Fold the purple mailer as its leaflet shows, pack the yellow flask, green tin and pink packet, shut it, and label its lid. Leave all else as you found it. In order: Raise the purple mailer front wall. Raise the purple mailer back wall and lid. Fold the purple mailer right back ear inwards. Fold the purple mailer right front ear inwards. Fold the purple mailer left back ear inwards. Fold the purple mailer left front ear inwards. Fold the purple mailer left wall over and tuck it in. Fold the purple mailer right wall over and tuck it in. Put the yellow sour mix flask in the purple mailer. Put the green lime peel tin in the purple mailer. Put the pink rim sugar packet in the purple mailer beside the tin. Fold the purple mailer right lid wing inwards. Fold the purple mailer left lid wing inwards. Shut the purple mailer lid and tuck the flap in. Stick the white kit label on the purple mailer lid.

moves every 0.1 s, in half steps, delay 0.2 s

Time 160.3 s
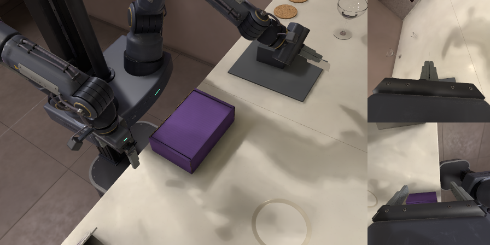C553 R439694375500600500421500561110e375608411 L581685439582553479444567451000e478614490

L437504443497538503500
L433502445498538505500
L429502449498540505500
L425500451495540504500
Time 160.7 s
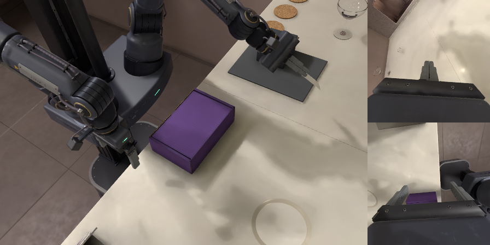C553 R439694375500600500421500561110e375608411 L570686428573555460432565465000e476612493

L420504455496538506500e508494536
L417504457496538506500e533498562
R499498503 L416502466496538506500e550506576
L416500470495536504500e554512576
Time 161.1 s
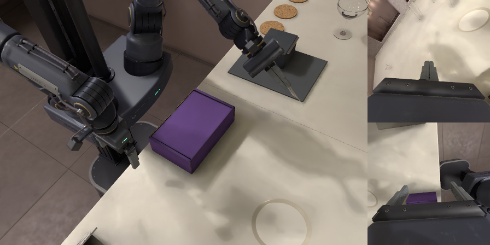C553 R439694375500600500421500561110e375608411 L552687417554556438422561486000e477610502

L420498475495532504500e556518569
L420498479497532503500
L414500480498534505500e552526556
L407500483496538506500e555534554
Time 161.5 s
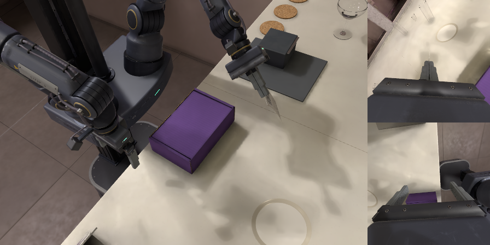C553 R439694375500600500421500561110e375608411 L537687412539556427419558502000e488613516

L399500486496540506500e562544555
L397498492496540506500e564550550
L395496495497538508500e564554544
L393496500495540509500e563560537
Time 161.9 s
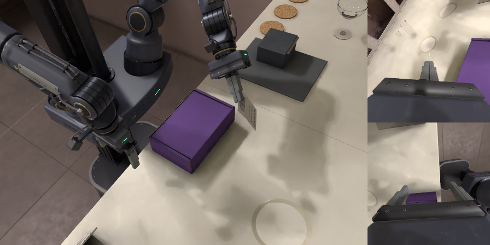C553 R439694375500600500421500561110e374609411 L515687409512556418420555525000e499620527

L393496507495540509500e561564532
L394494513495538509500e558566526
L394494518497538508500e557568518
L412496518497532508500e546558510
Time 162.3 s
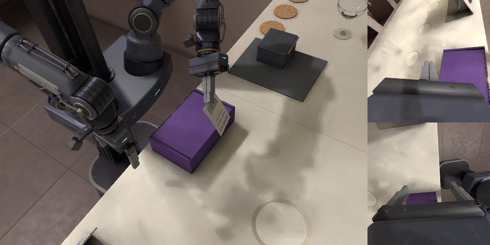C553 R439694375500600500421500561110e374609411 L493686410486553416427551545000e510632534

L452498511498518505500
hold
L497500499500502500500
L498498501
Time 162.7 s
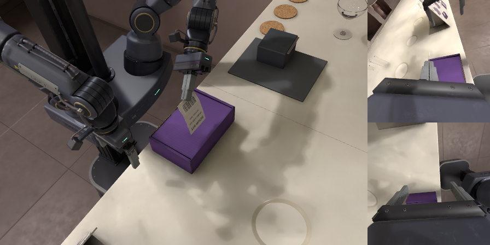C553 R439694375500600500421500561110e375608411 L485685412476552418431550552000e516639535

hold
hold
L501524502492498486500
L502546504483498477500
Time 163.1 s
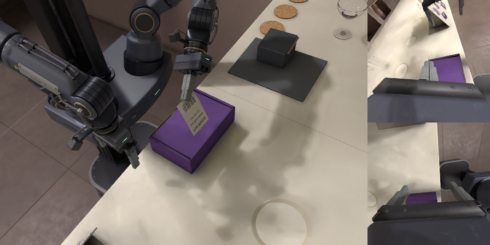C553 R439694375500600500421500561110e375608411 L485685412476552418431551552000e516639535

L495550509
L492542510497500499500
L488536512506500508500
L481534515509500511500
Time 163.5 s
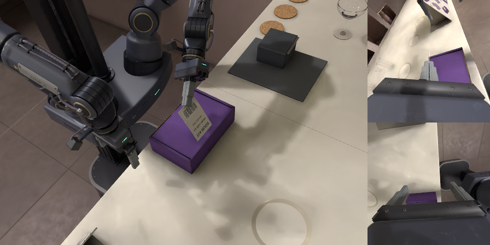C553 R439694375500600500421500561110e375608411 L484694413481548414436560548000e511632532

L479532516509500511500
L479532516508500507500
L482534515505500506500
L485534511
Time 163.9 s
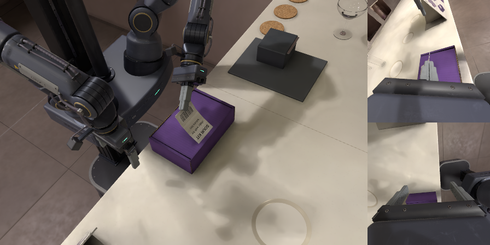C553 R439694375500600500421500561110e375608411 L481702416477551417432552551000e512633530

L485536511501500502500
L487534510
L492522506
hold
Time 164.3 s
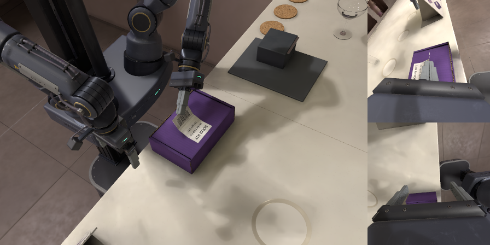C553 R439694375500600500421500561110e375608411 L478710418476552418431550552000e510630525

hold
hold
L499498503500500500520
hold
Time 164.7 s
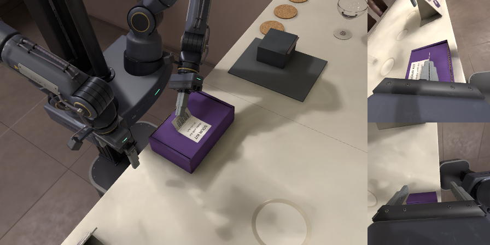C553 R439694375500600500421500561110e375608411 L478710418476552418431550552000e510630524

hold
hold
hold
hold
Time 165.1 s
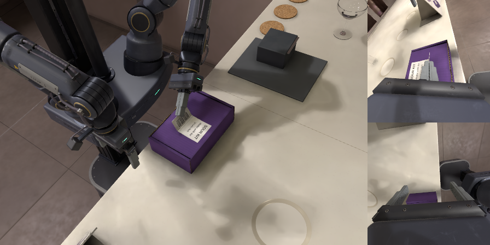C553 R439694375500600500421500561110e375608411 L478710418476552418431550552011e510630524

hold
hold
L494494505
L487486510
L482478513
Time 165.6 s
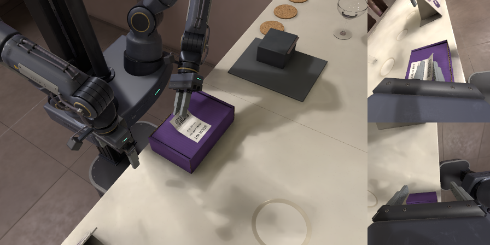C553 R439694375500600500421500561110e375608411 L477710418476552418431550552020e510630524

L481476515
L487482510508498499514
L498492501523496496500
L506500493531494497500
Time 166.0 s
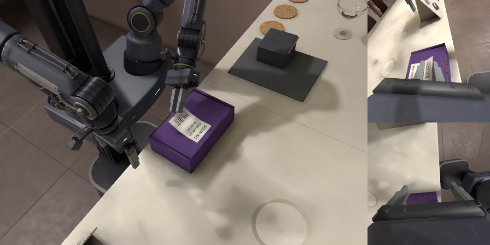C553 R439694375500600500421500561110e375608411 L474706421477554419431549553020e505626527

L511502491535492495500
L511500491535492495500
L510498493534492493500
L510500493535492495500
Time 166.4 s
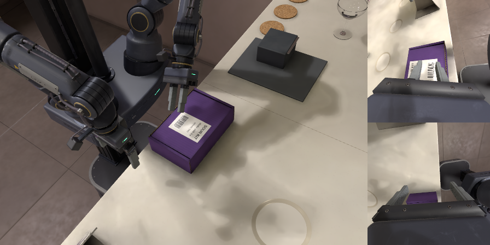C553 R439694375500600500421500561110e375608411 L476706419482572433429538559034e502623523

L510500493535492495500
L510500493537492494500
L511498495536492492500
L511498495534492493500
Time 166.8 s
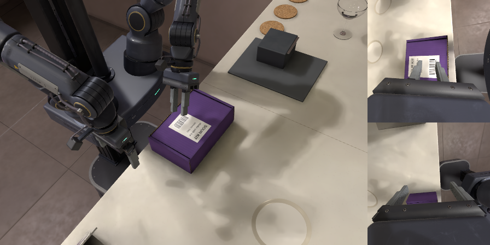C553 R439694375500600500421500561110e375608411 L479706417488585449427527563034e501621515

L511498495534490493500
L511496495535490495500
L511496495535492495500
L509496496535492495500
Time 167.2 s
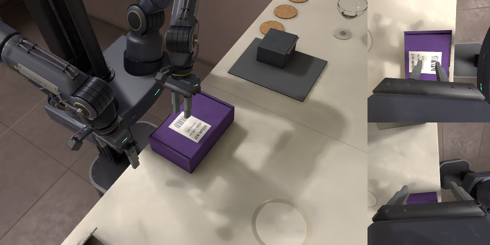C553 R439694375500600500421500561110e375608411 L481706416495596472424514563034e500622503

L510496498534492493500
L507496497528494494500
hold
hold
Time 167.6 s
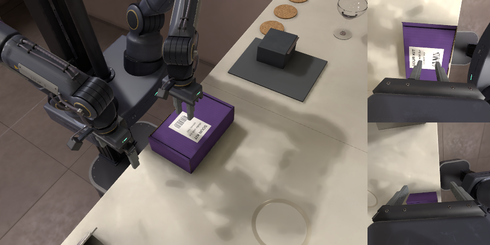C553 R439694375500600500421500561110e375608411 L483705415499600496421502561034e498625490

L500498504500500500500
hold
hold
L510518493
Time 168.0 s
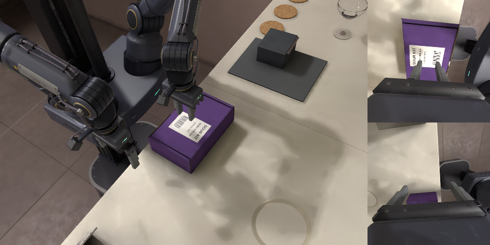C553 R439694375500600500421500561110e374608411 L484705415500600500420500560034e498626489

L523536487
L532546483
L528542485
L517542490
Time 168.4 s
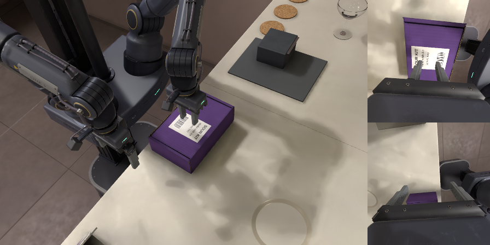C553 R439694375500600500421500561110e375608411 L488712412500600500420500560034e500629486

L505536498e513520490
L499522503
L499504503
L499490503
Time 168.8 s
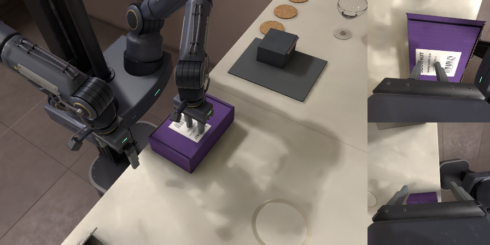C553 R439694375500600500421500561110e374609411 L490718411500600500420500560035e502632484

L495476504
L481480515
L468498526
L473514523
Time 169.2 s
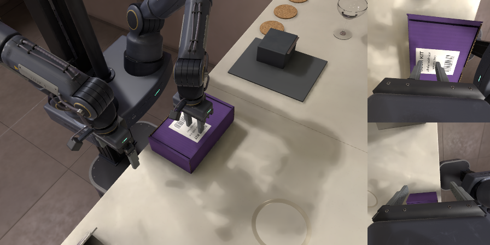C553 R439694375500600500421500561110e374609411 L489715411500600500420500560034e501631485

L488520512
L497516503
L498504501
L499488503
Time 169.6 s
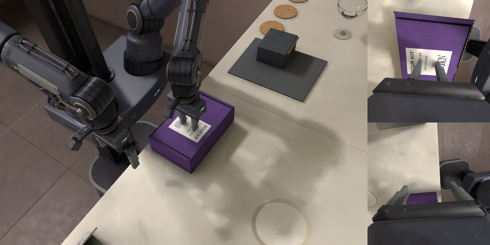C553 R439694375500600500421500561110e374608411 L485718414500600500420500560034e501630486

L497476503
L482480515
L468496526
L472514521
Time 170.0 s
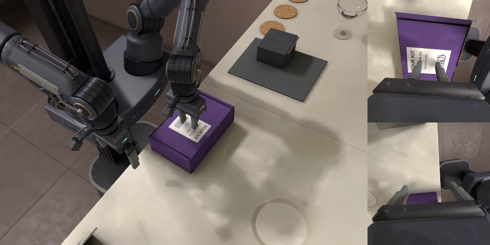C553 R439694375500600500421500561110e374609411 L483715416500600500420500560034e500629487

L489522509
L499516503
hold
hold
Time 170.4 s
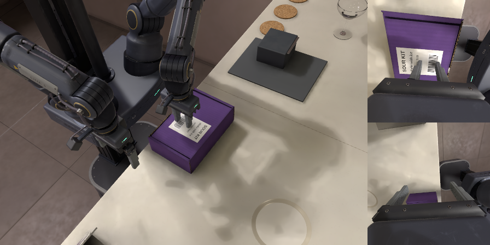C553 R439694375500600500421500561110e375608411 L481718417500600500420500560034e499628487

L498464505
L497426508500500500540
L500410520500500500540
L506422537500500500540e493474552
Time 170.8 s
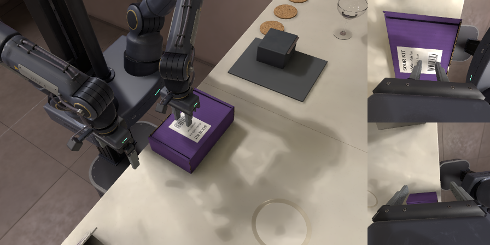C553 R439694375500600500421500561110e374609411 L480709418500600500420500560034e498625490

L519440557500500500540
L531454574500500500540
L535460583500500500540
L536464585500500500529
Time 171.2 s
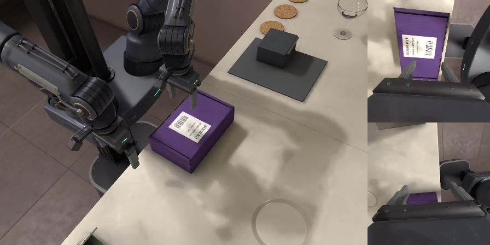C553 R439694375500600500421500561110e375609411 L484698428500600500420500560081e496620504

L536464585
L536462585
L535462583
L534464579
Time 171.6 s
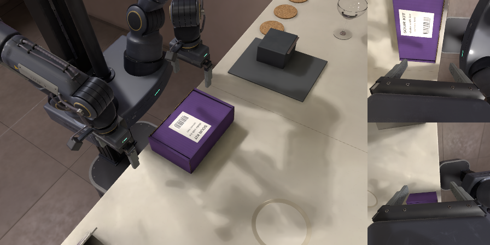C553 R439694375500600500421500561110e375609411 L492690445500600499420500560110e490614522

L521476552
L506492519
L501500502502500499500
hold
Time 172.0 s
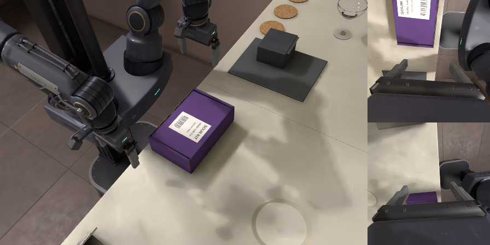C553 R439694375500600500421500561110e375608411 L496685456500600499420500560110e482611532

hold
hold
hold
hold
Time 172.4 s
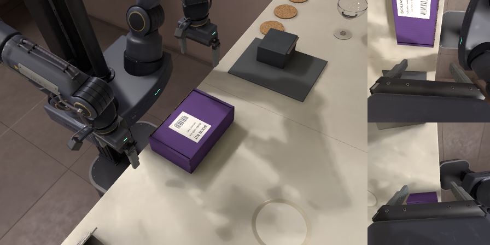C553 R439694375500600500421500561110e375608411 L496686456500600500420500560110e483612532

hold
hold
hold
hold
